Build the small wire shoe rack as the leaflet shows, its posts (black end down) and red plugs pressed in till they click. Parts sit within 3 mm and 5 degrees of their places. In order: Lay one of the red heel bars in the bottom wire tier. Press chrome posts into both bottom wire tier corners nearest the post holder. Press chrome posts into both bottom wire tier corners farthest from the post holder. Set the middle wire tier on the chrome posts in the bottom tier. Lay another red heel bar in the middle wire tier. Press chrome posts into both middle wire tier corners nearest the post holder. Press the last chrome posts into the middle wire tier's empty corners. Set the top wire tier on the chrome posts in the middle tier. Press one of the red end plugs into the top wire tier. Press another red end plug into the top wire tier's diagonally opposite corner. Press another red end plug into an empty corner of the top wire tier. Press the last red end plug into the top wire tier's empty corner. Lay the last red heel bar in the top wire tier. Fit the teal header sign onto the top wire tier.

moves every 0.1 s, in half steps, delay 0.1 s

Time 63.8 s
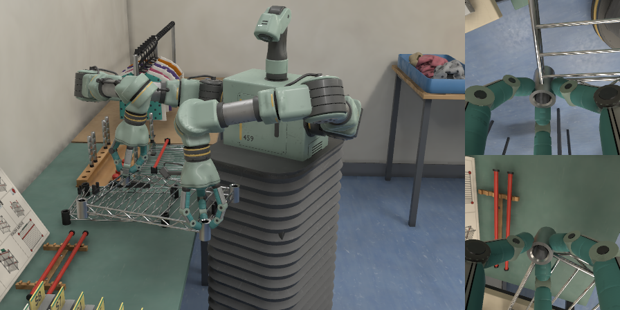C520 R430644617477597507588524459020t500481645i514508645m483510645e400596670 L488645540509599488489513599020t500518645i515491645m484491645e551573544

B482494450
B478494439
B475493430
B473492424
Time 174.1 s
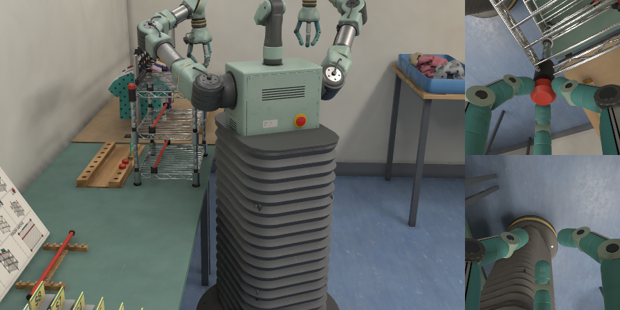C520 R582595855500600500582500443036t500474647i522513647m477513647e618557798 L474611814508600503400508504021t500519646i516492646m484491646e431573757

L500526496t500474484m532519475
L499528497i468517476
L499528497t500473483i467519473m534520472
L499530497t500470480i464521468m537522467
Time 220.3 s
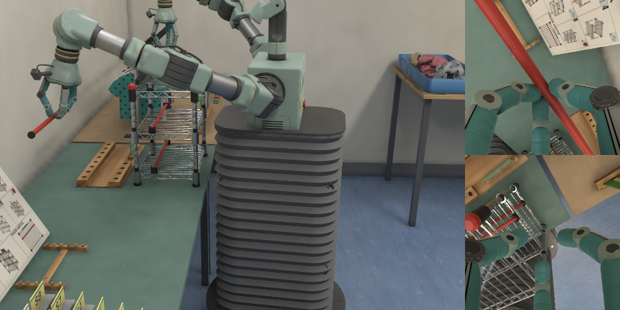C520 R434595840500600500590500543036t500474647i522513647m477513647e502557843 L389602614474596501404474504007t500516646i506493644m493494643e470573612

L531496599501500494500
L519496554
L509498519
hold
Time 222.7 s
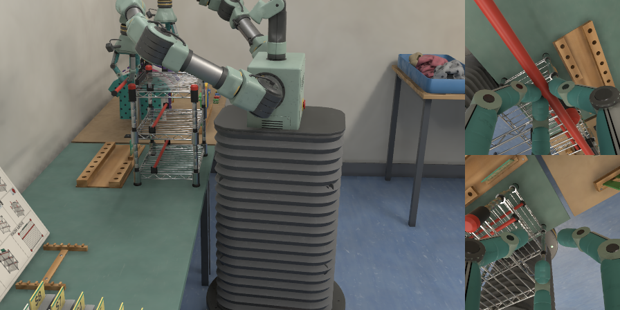C520 R434595840500600500590500543036t500474647i522513647m477513647e502557843 L418603716490599500401490504007t500516646i506493644m493494643e451563652

L542498640499500494500
L542498640499500494500
L542498640501500494500
L542498640501502494500
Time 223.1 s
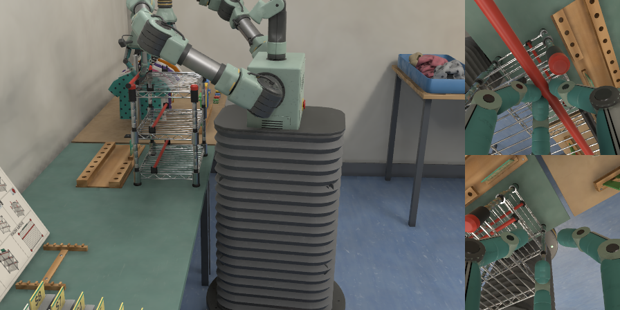C520 R434595841500600500590500543036t500474647i522513647m477513647e502557843 L425603743494600499400494504007t500516646i506493644m493494643e449562678

L542498638501500494500
L542498634501500494500
L541498628501500494500
L534498606
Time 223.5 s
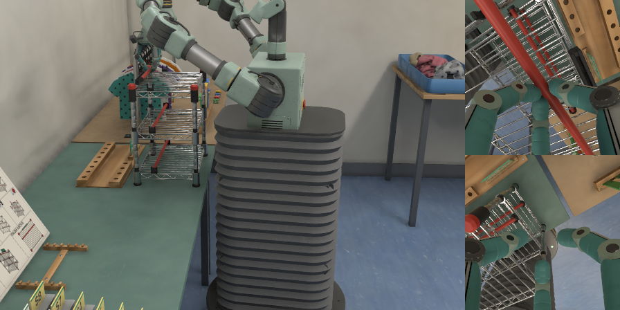C520 R434595841500600500590500543036t500474647i522513647m477513647e502557843 L431603765499600499400499504007t500516646i506493644m493494643e454562701

L526498579502500498500
L516498544
hold
hold
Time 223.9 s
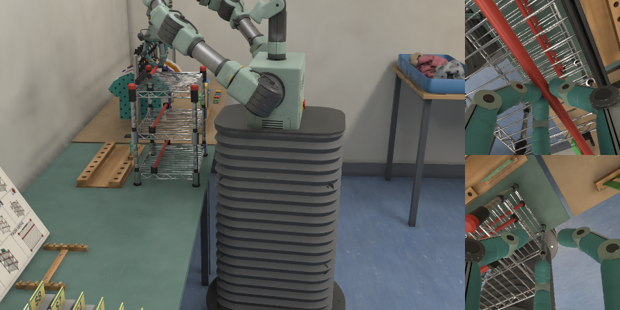C520 R435595841500600500590500543036t500474647i522513647m477513647e502557843 L434603776500600500400500504007t500516646i506493644m493494643e458562712

hold
L504498497
hold
hold
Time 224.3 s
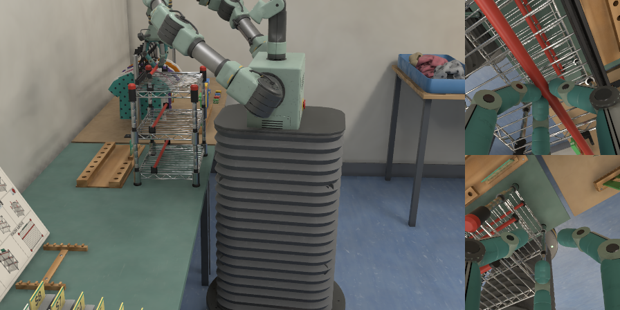C520 R434595840500600500590500543036t500474647i522513647m477513647e502557843 L434603776500600500400500504007t500516646i506493644m493494643e459562712

hold
L501498494
L501498492
hold
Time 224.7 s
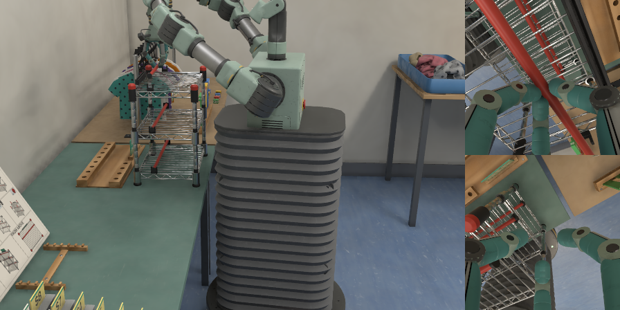C520 R434595841500600500590500543036t500474647i522513647m477513647e502557843 L434603776500600500400500504007t500516646i506493644m493494643e459562712

hold
hold
L508510501494502499500
L511520505488502500500
L511530505
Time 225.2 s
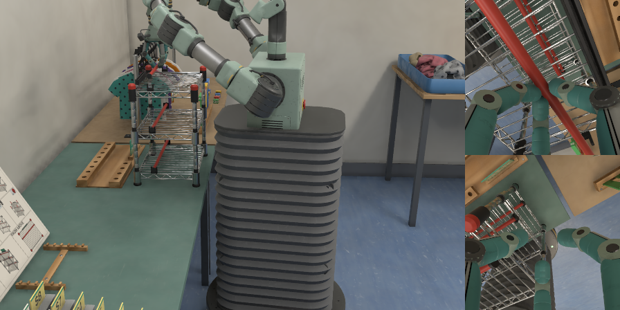C520 R434595840500600500590500543036t500474647i522513647m477513647e502557843 L434603776500600500400500504007t500516646i506493644m493494643e459562712

L508532501
L505526491
L502518484
L502510482
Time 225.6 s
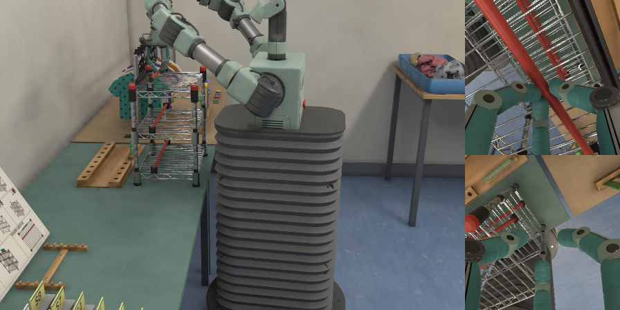C520 R435595841500600500590500543036t500474647i522513647m477513647e502557843 L435609777500600494400500505007t500516646i506493644m493494643e459565715

L502508486504500499500
L503510492506500499500
L503512496508500499500
L501512496508500499500
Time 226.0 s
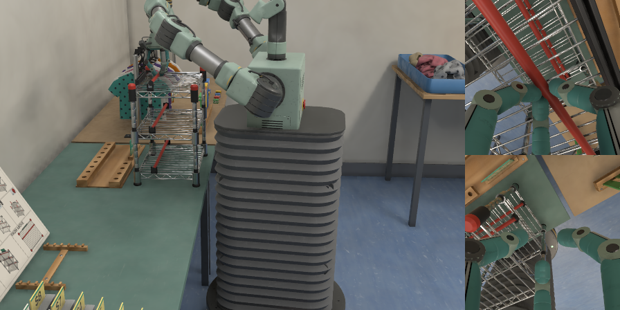C520 R434595840500600500590500543036t500474647i522513647m477513647e502557843 L435611775500600496400500505007t500516646i506494643m493494643e456566711

L504510497506500499500
hold
hold
hold
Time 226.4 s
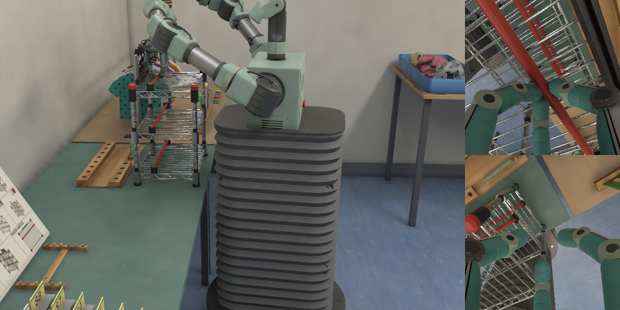C520 R434595840500600500590500543036t500474647i522513647m477513647e502557843 L435612775500600500400500505007t500516647i506494643m493494643e454568709

hold
Lt500490495
L506498497t500494496i499503498m501503498
L506496497t500501499i507498502m493498502
Lt500506500i513495503m487495503
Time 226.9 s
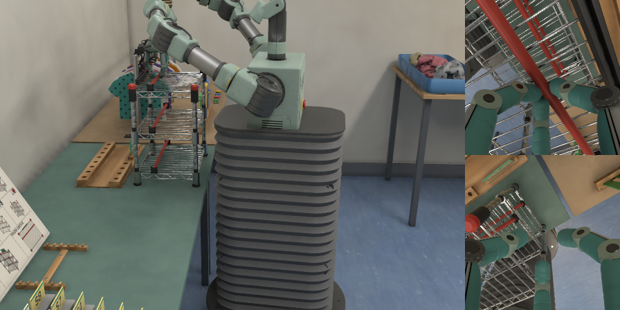C520 R434595840500600500590500543036t500474647i522513647m477513647e502557843 L435612775500600500400500505008t500517646i507494643m493494643e454568709

Lt500506501i514494504m487494504
L502496498i509496502
Lm497498501
Li501500500
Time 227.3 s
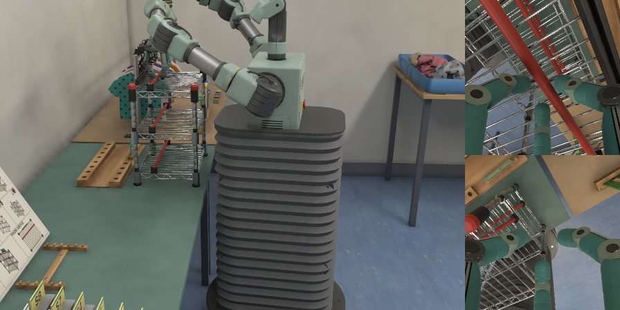C520 R434595841500600500590500543036t500474647i522513647m477513647e502557843 L435612775500600500400501505031t500524647i520488647m480488647e454568709

hold
Lt500499500
hold
R501498496t500505500i496497500m504497500 L503494496
R498500488498504500500t500506500i495497500m505497500 L503480496
R491502479498508500500t500505500i495497500m505497500 L503462492
R484504468496512499500t500505498i494497497m506497497 L498448472
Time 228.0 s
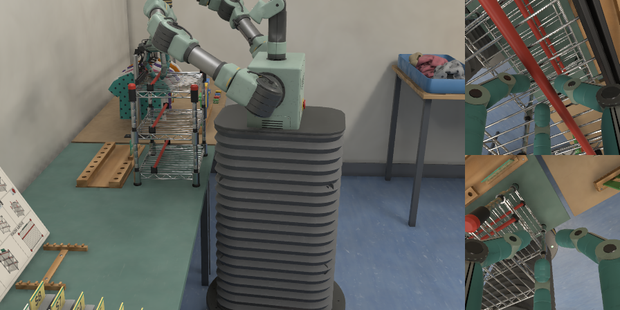C520 R434595840500600499591500542027t500479647i519511647m480511647e502557843 L435611775500600500400500505030t500523647i520489647m480488647e455566709

R476506457494516499500t500512495i485491493m515492493 L495442446
R471508447492520499500t500500501i500500501m501500500 L488452411
R466510438490524499500t500496502 L483468383
R461510434488526500500i507504503 L481480367e468494377
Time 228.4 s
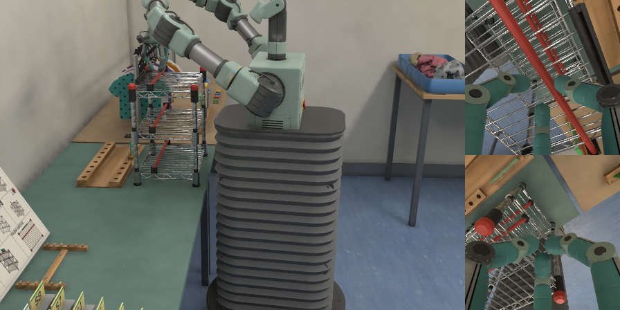C520 R430597833500600496594501534012t500485646i512507645m488507644e497559840 L434603767500600500400500505030t500523647i520489647m480488647e454561698

R461512432488526500500 L480484361
R461514434488526498500 L480486361500500500500
R463512434488526500500 L480486361
R463512434488526500500 L480486361
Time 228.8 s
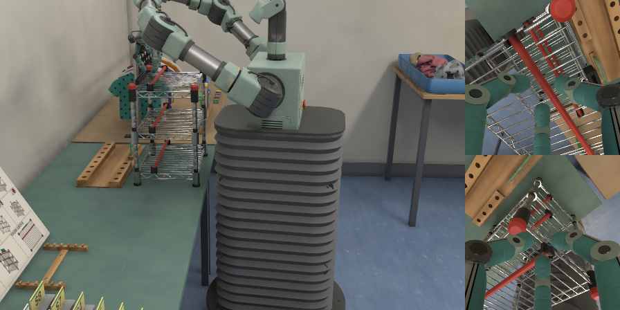C520 R424599824500599490598502521022t500481647i517510646m484509646e492561837 L430600747500600500400500505030t500523647i520489647m480488647e451560682

R461512432490526499500 L480486361500500500500
R461512432490526497500 L480484361
R461514432490526497500 L480486361
R463514434488526500500 L480486361
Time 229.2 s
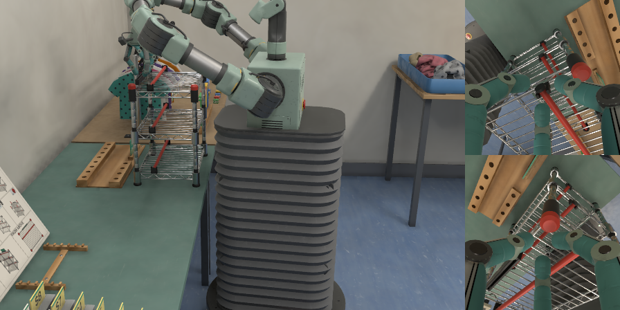C520 R416601812499599483600502504022t500481647i517510646m484509646e483564831 L426598722500600500400500505030t500523647i520489647m480488647e452559657

R466512438488526500500 L480486363
R469510446490524499500 L481486367
R474508453492520499500 L482486375
R479508462494516499500 L487488397
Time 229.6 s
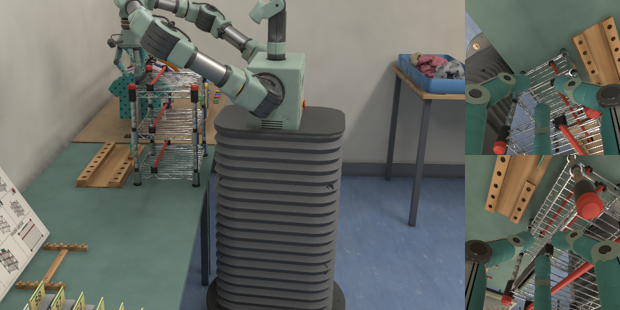C520 R410604802497597477599500490022t500481647i517510646m484509646e478567827 L423596700500600500400500505030t500523647i520489647m480488647e458559641

R486504472494510501500 L490490423
R494502483496506501500 L496494454
R499500494
hold
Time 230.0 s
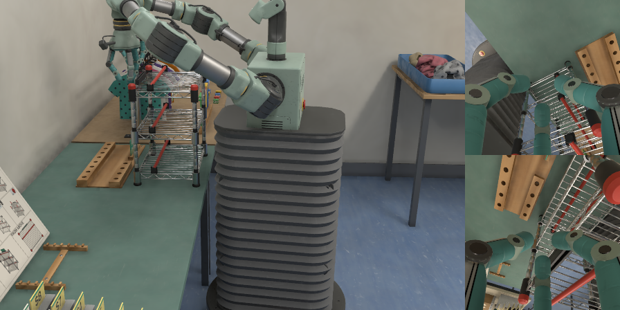C520 R407605797496597475599500484022t500481647i517510646m484509646e477568825 L421595687500600501400500505030t500523647i520489647m480488647e462559634

hold
hold
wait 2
L502496502
L503496504
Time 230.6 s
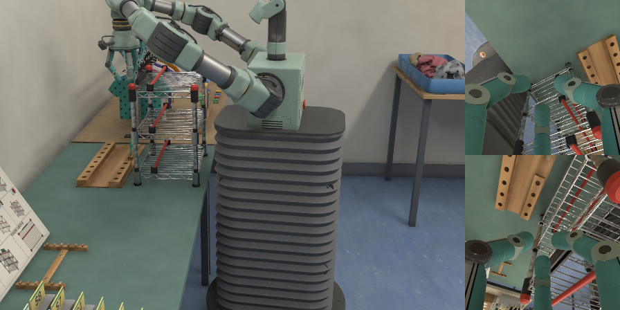C520 R407605797496597474599500484022t500481647i517510646m484509646e476568825 L421595687500600500400500505030t500523647i520489647m480488647e462558634

hold
hold
hold
hold
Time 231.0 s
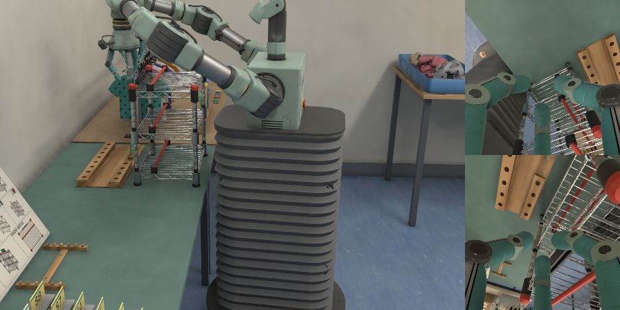C520 R407605797496597474599500484022t500481647i517510646m484509646e476568825 L421595688500600500400500505030t500523647i520489647m480488647e462558635

B500496502
B502485508
B503469516
B505455523
B506445527
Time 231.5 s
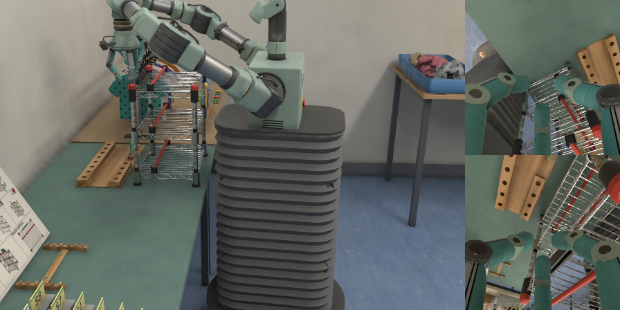C520 R406604798496597475599500486022t500481647i517510646m484510646e475568829 L422595688500600501400500502030t500523647i520489647m480488647e464558639

B507443528
B506447526
B505457521
L501500484 B503472515
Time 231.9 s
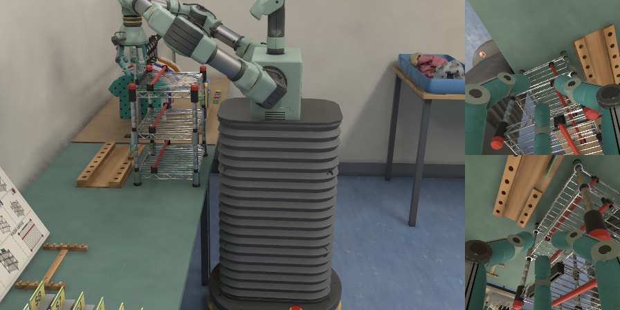C520 R401605815499596473600500494022t500481647i517510646m484510646e466568849 L426595707500600499400500494030t500523647i520489647m480488647e473558658

B502489507
hold
hold
hold
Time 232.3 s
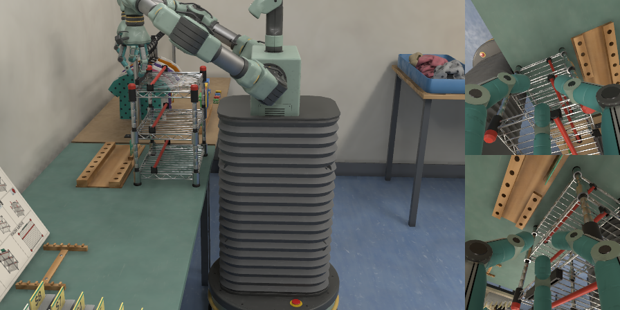C520 R400605814499597474600500496022t500481647i517510646m484510646e465568850 L426595707500600500400500492030t500523647i520489647m480488647e474559659

hold
hold
hold
hold
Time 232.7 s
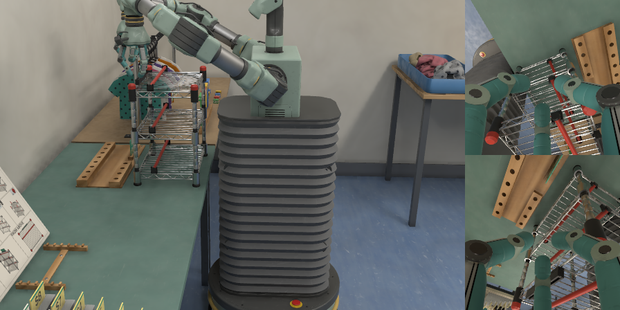C520 R400605815499597474600500496022t500481647i517510646m484510646e465568851 L426595708500600500400500492030t500523647i520489647m480488647e474558660

hold
hold
hold
hold
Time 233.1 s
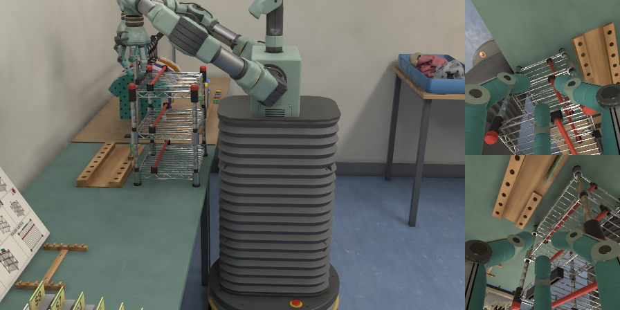C520 R400605815499597474600500496022t500481647i517510646m484510646e465568851 L426595707500600500400500492030t500523647i520489647m480488647e474558660

R504502502
R504518500
R504542500
R504574500
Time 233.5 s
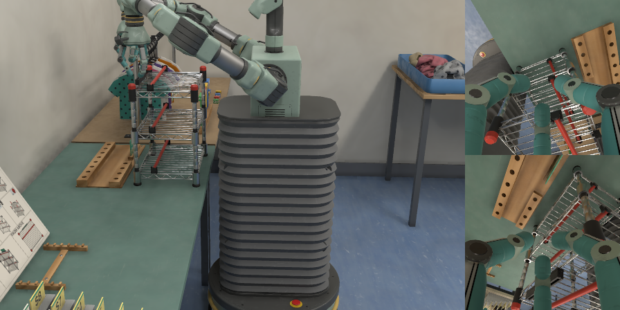C520 R400606815499597474600500496022t500481647i517510646m484510646e465570852 L427595707500600500400500492030t500523647i520489647m480488647e474558660

R504600502
R504618504
R504626504
R504630502
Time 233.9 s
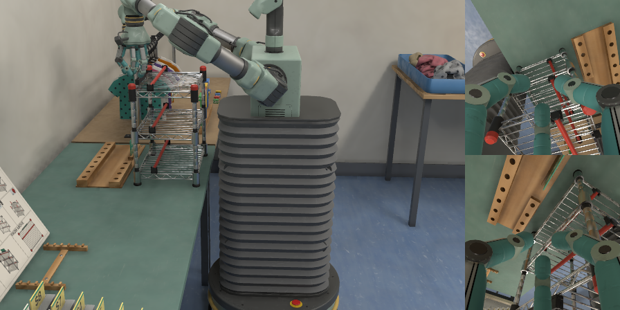C520 R400623815499597474600500496022t500481647i517510646m484510646e464580859 L426595707500600500400500492030t500523647i520489647m480488647e474558660

R504630500
R504630500
R504630502
R502630502
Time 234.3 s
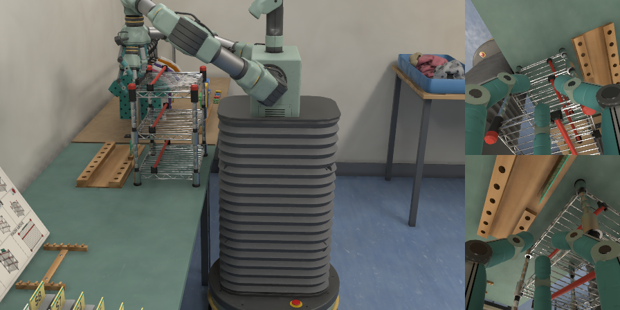C520 R400644815499597474600500496022t500481647i517510646m484510646e463593863 L426595707500600500400500492030t500523647i520489647m480488647e474558660

R502628502
R502624502
R504616502
R504594502
